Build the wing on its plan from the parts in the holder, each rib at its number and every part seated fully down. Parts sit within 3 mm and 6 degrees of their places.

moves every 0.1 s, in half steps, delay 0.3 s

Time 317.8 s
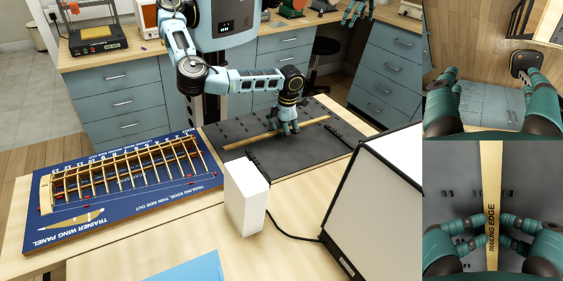C541 R559654437499600500539501408015t519485608i519516609m481516609r481485609e484590429 L650591544500600500417500444112t519566631i519434631m481434631r481566631e605546605

R498500500
Ri500498499
hold
R498496500
R498490500
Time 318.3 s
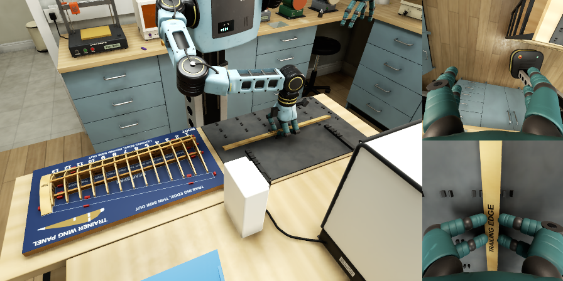C541 R559653437499600500539501408014t519485608i519515608m481515608r481485609e484590429 L650591544500600500417500444112t519566631i519434631m481434631r481566631e605546605

R498480502
R498466502
R494452499500504500500
R485444493500514500500
R474444484500526500500
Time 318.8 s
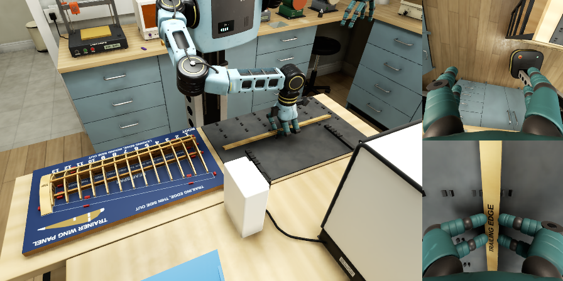C541 R559652437499600500539500408014t519485608i519515607m481514608r481485609e484589429 L650591544500600500417500444112t519566631i519434631m481434631r481566631e605546605

R461448477500538500500
R452458470500546500500
R445474466500548500500
R439488463500550500500t500503498i500498500m500498500r500505496
